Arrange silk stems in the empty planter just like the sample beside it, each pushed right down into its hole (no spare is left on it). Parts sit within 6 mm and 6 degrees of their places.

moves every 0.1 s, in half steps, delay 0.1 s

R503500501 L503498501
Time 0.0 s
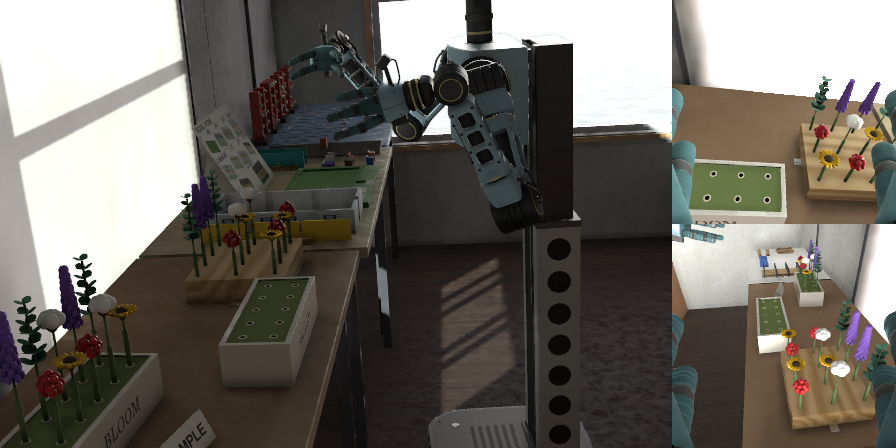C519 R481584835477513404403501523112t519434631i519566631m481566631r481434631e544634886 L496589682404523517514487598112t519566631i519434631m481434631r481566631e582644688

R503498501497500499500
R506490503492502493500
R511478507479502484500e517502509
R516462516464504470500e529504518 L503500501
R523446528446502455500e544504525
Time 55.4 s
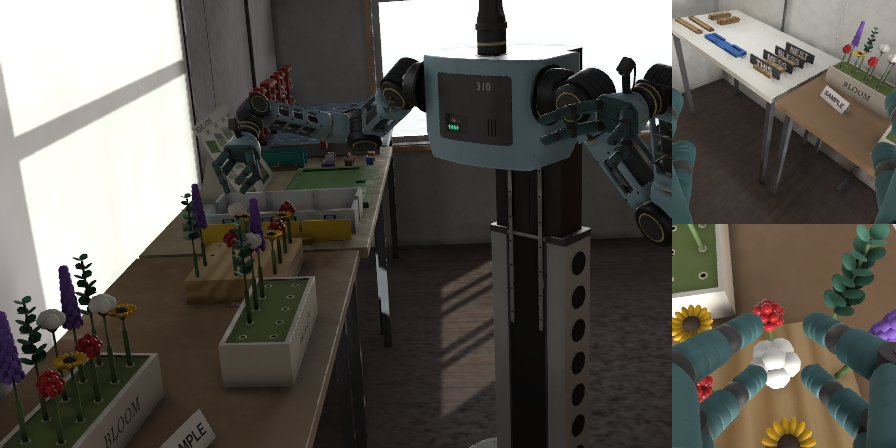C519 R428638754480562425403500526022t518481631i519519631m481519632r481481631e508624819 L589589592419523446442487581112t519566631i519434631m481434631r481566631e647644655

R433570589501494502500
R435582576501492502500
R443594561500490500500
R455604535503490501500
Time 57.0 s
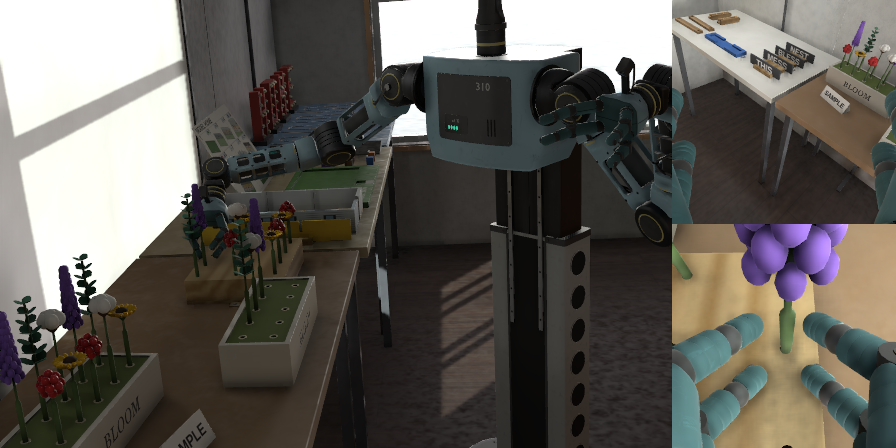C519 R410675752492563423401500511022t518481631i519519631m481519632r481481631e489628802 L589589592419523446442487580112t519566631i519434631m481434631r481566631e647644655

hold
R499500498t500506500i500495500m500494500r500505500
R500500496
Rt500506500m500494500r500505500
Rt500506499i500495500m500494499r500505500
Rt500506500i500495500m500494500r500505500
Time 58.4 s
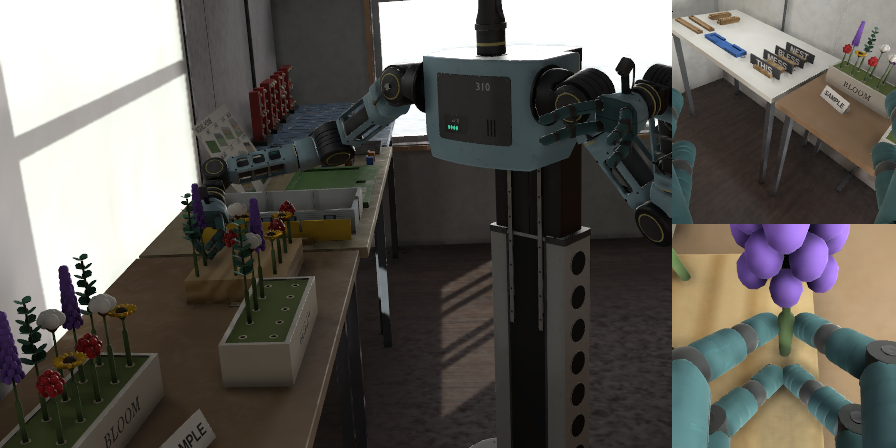C519 R409675751492563423401500511004t519491631i519511631m481505631r481493631e489628801 L589589592419523446442487580112t519566631i519434631m481434631r481566631e647644655

hold
hold
Ri500475486
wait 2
R503496501
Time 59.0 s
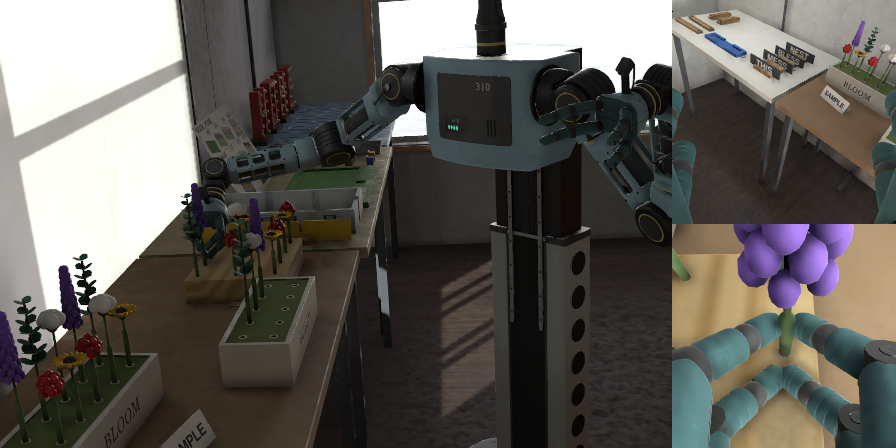C519 R409675751492563423401500511003t519492630i519511631m481504631r481494630e489628801 L589589592419523446442487580112t519566631i519434631m481434631r481566631e647644655

hold
hold
hold
R503482501
R503466501
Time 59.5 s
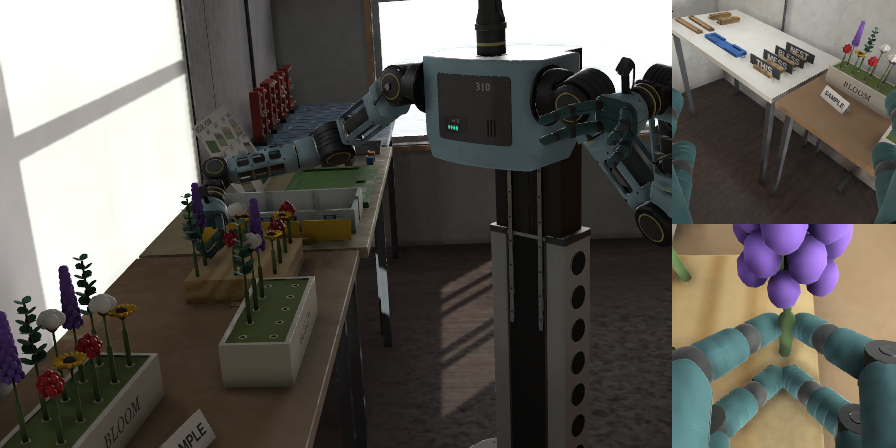C519 R409674751491563423401500511003t519492630i519511631m481504631r481494630e489628802 L588589592419523446442487580112t519566631i519434631m481434631r481566631e647644655

R503454501
R503452501
R501450502e498480517
R501450502e498478517
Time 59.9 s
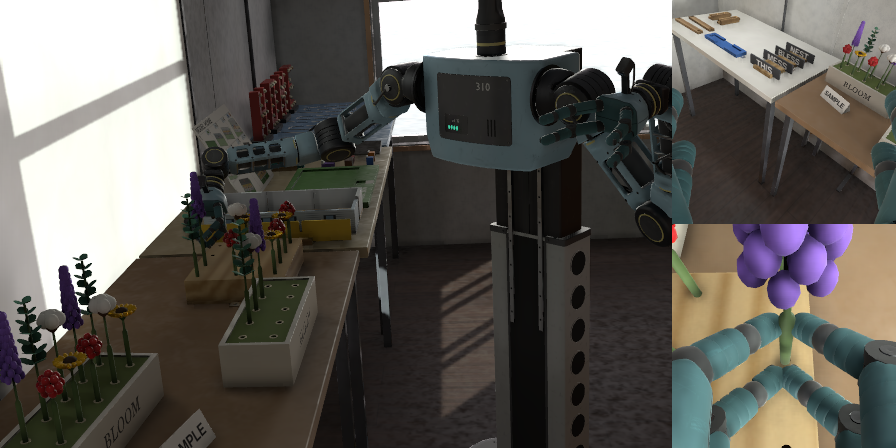C519 R409666751491563423401500511003t519492630i519511631m481504631r481494630e490625805 L589589592419523446442487580112t519566631i519434631m481434631r481566631e647644655

R497452499
R491450496
R472442484500504500500
R452430472500508500500
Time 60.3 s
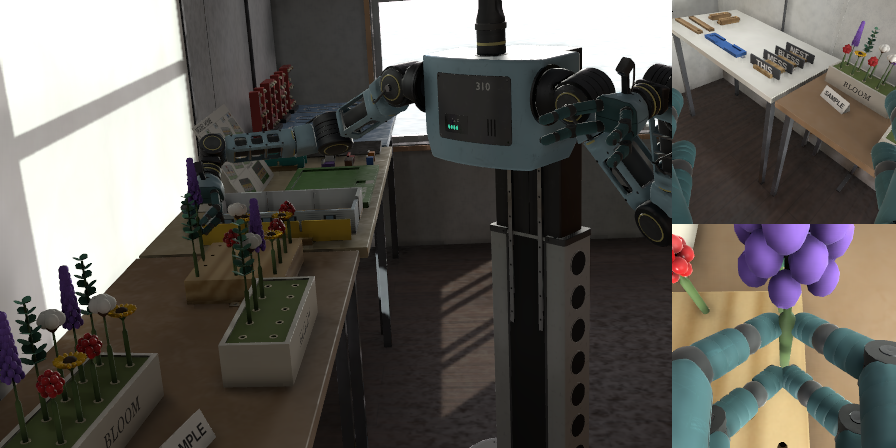C519 R407657750491563423401500512003t519492630i519511631m481504631r481494630e488621806 L589589592419523446442487580112t519566631i519434631m481434631r481566631e647644655

R434420462498512501500
R424414456498514501500
R426412448498520501500
R433412439501524502500
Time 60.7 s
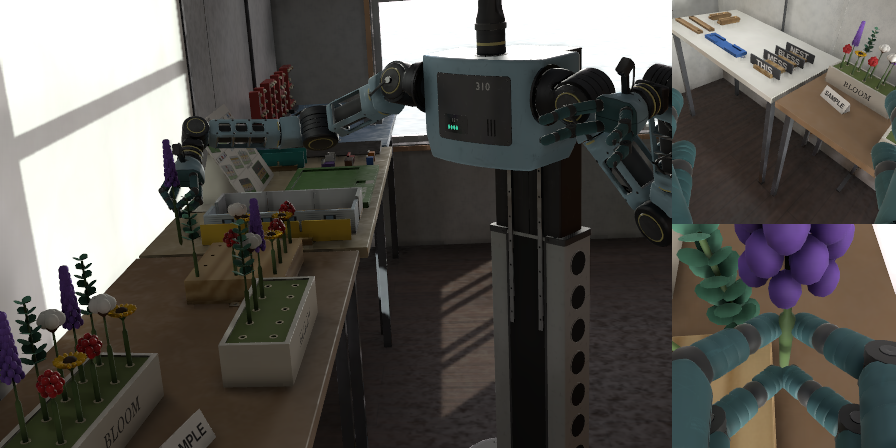C519 R396645744486563423402501518003t519492630i519511631m481504631r481494630e481617800 L588589592419523446442487580112t519566631i519434631m481434631r481566631e647644655

R447418424501532502500
R462426414501538502500
R489444409498540501500
R518460411498540501500
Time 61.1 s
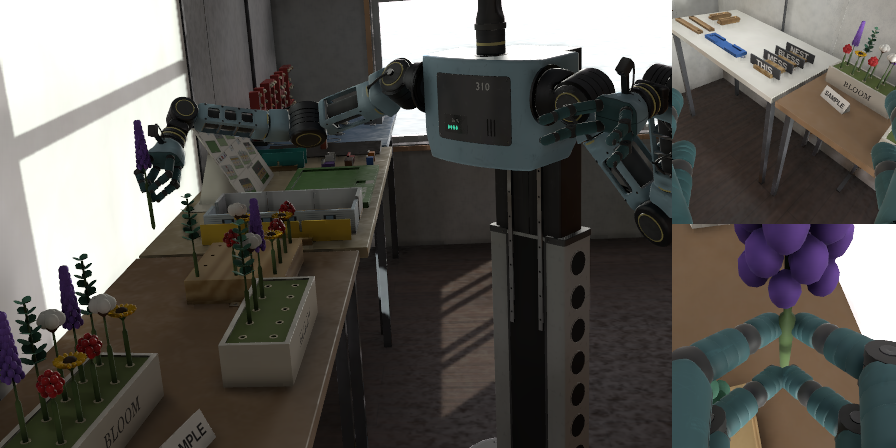C519 R386631729470564429408500540003t519492630i519511631m481504631r481494630e474613791 L589589592419523446442487580112t519566631i519434631m481434631r481566631e647644656

R554470414498540501500
R584474417498540501500
R602472421497540502500
R603472427497536502500
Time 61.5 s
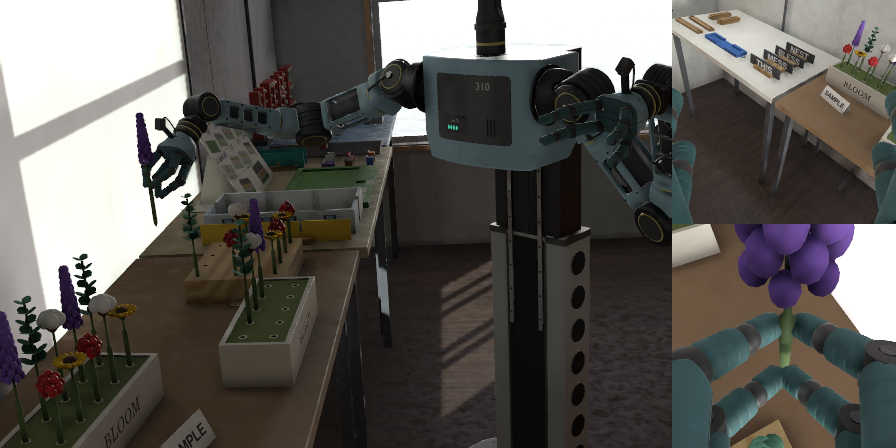C519 R397626714452564439421499561003t519492630i519511631m481504631r481494630e478613797 L589589592419523446442487580112t519566631i519434631m481434631r481566631e647644656

R585474440497528499500
R560478456497520499500e493500488
R532486475e494500490
hold
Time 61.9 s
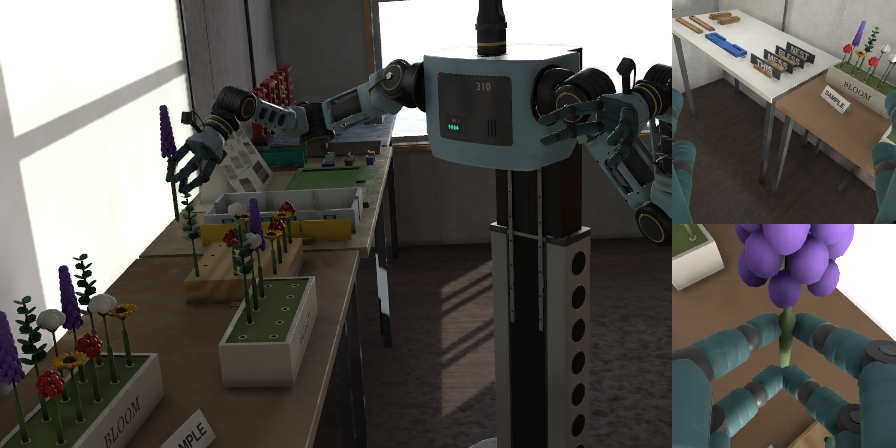C519 R409622705444563446431500572003t519492630i519511631m481504631r481494630e477614797 L589589592419523446442487580112t519566631i519434631m481434631r481566631e647644655

R504498500
hold
hold
hold
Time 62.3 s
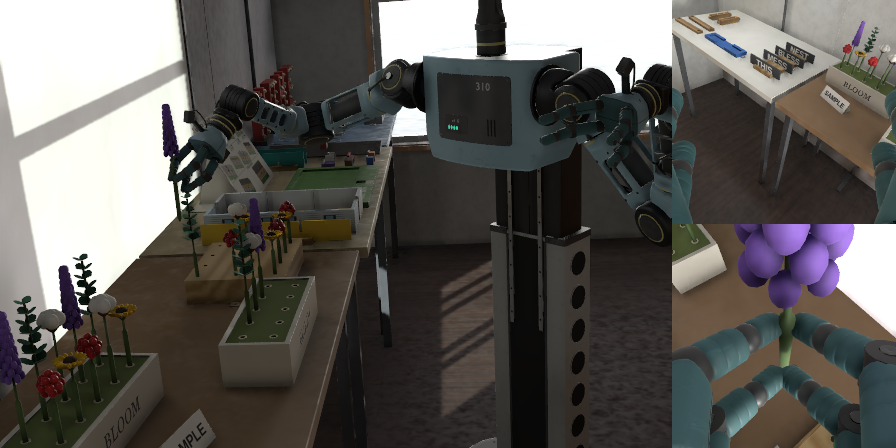C519 R409622705444563446431500572003t519492630i519511631m481504631r481494630e477614797 L589589592419523446442487580112t519566631i519434631m481434631r481566631e647644655

hold
hold
R503500501
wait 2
B501502499
B504508496
B508516491
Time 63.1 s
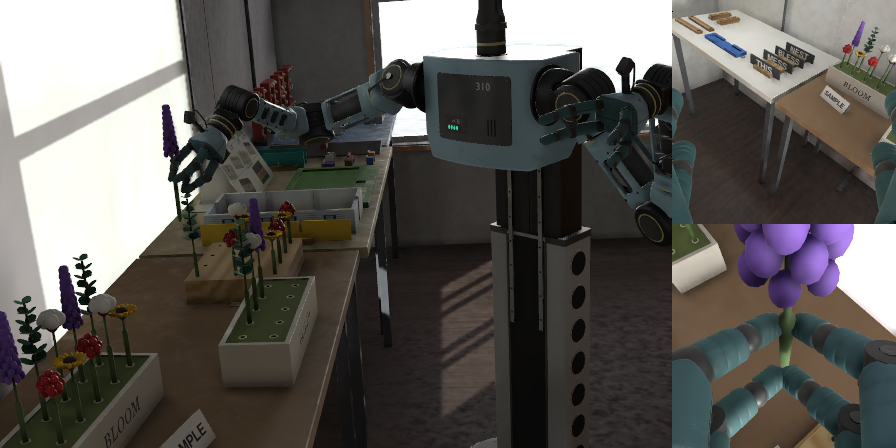C519 R410622705444563446431500572003t519492630i519511631m481504631r481494630e478614796 L588589592419523446442487581112t519566631i519434631m481434631r481566631e647644654

B512525485
R505498493 B516534480
B520542476
B524548473
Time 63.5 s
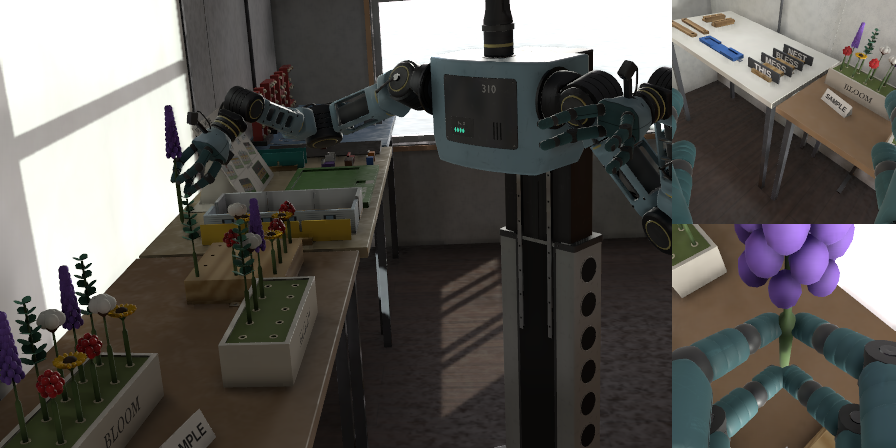C519 R413622700441563449435500576003t519492630i519511631m481504631r481494630e486614787 L585589577416523450447487584112t519566631i519434631m481434631r481566631e647644636

B527553470
B529557467
B531560465
B532562464
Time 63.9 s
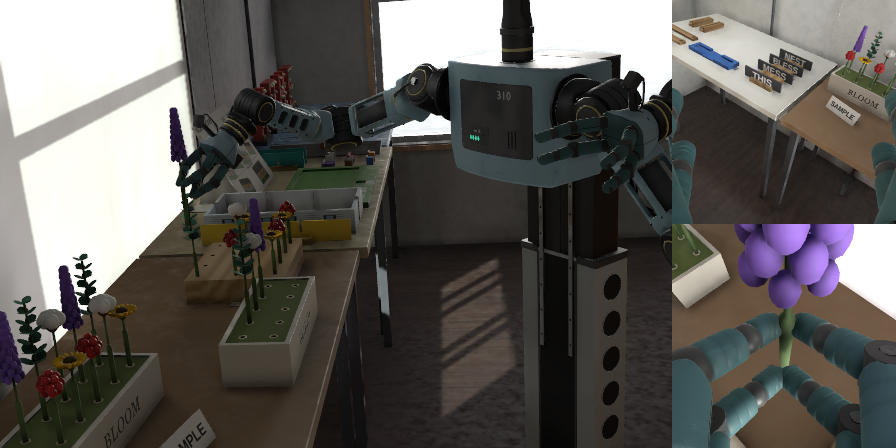C519 R417622691436563455442500582003t519492630i519511631m481504631r481494630e498614771 L576589552412523459455487588112t519566631i519434631m481434631r481566631e644644605

B532564463
B532563463
B531561464
B529558467
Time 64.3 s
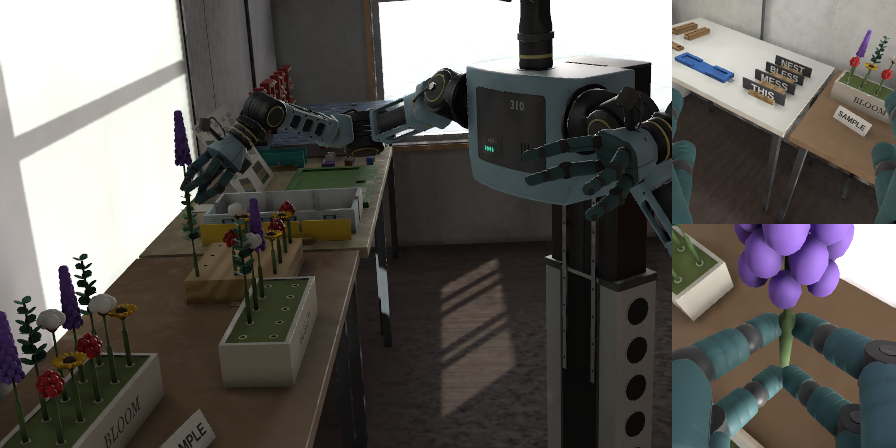C519 R421622680432563462452500587003t519492630i519511631m481504631r481494630e509614751 L564589525408523468465487593112t519566631i519434631m481434631r481566631e637644571

B527554469
Rt500515493i500474485 B525549472
B521543475
B517536479
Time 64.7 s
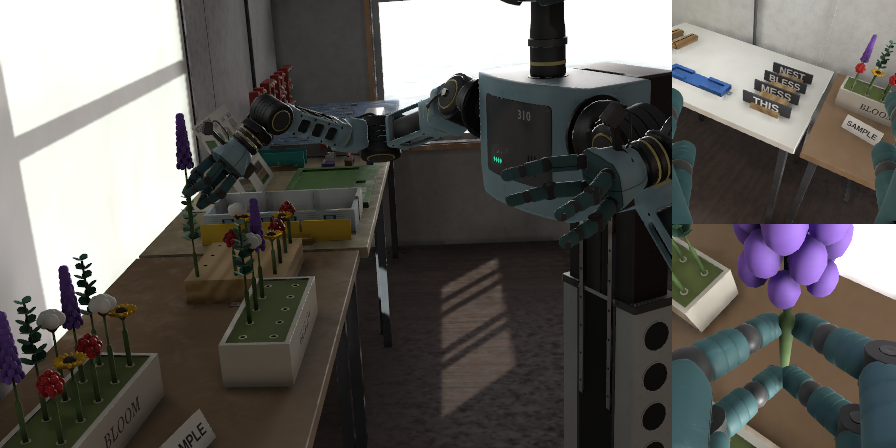C519 R422622671429563468459500591003t519492631i519511630m481504631r481494630e517614735 L553589504406523476473487595112t519566631i519434631m481434631r481566631e629644545

B513527484
B510519489
B505510494
hold
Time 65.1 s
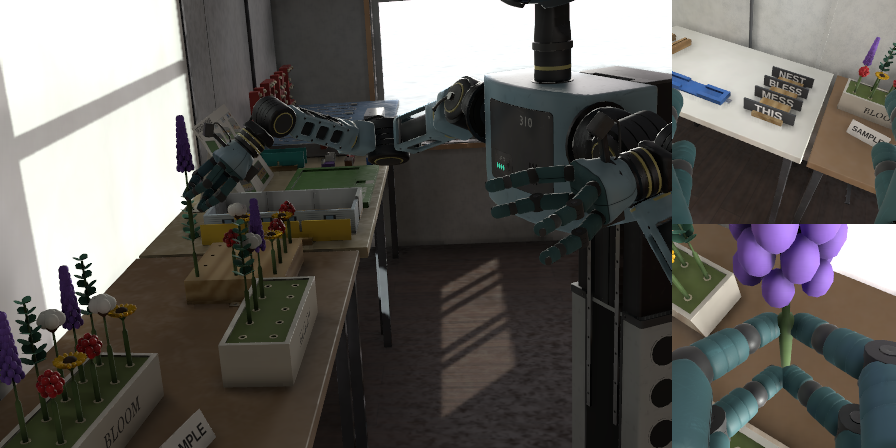C519 R423622668428563471462500593003t519492631i519511630m481504631r481494630e520614729 L547589496405523480476487596112t519566631i519434631m481434631r481566631e625644535

hold
hold
hold
hold
